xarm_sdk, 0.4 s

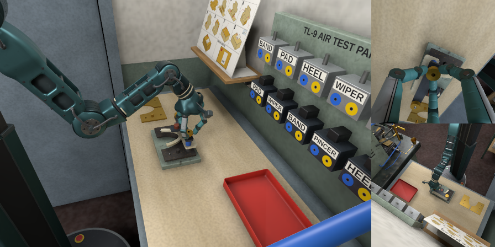R 491 216 132, 0 0 -100, -97 -25 0, 26, tips 0 -22 151, 19 11 151, -18 10 151. Base. Camera 519 -482 655, -5 82 -57, 100 7 1
arm.set_servo_cartesian([490.6, 216.1, 131.9, -179.9, 0.1, -75.8])
arm.set_gripper_position(148)
arm.move_thumb(0.0, -21.6, 150.9)
arm.move_index(18.6, 10.8, 151.0)
arm.move_middle(-17.6, 10.2, 150.9)
base.move(0.0, 0.0, 0.0)

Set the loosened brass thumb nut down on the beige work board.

arm.set_servo_cartesian([490.6, 216.1, 141.1, -179.9, 0.1, -75.8])
arm.set_gripper_position(63)
arm.move_thumb(0.0, -13.6, 147.9)
arm.move_index(6.6, 3.8, 145.0)
arm.move_middle(-6.6, 4.2, 145.9)
base.move(0.1, 0.0, 0.0)
